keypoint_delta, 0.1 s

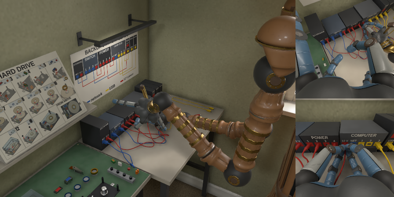R -25 953 1515, -82 19 53, 50 69 52, 0, tips 0 -7 179, 10 1 179, 0 12 181, -10 0 180. L -46 786 1223, -37 67 64, 38 -52 76, 25, tips 0 22 163, 145 0 158, 0 -22 163, -145 0 159. Base. Camera 1011, 0 49 87, 100 0 0

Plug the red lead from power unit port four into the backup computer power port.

R500501501500500500500500500t500519488i473499481m500469480r529499480 L499501501501498503498502496t500500500i500500500m500499501r498500498 B500500500
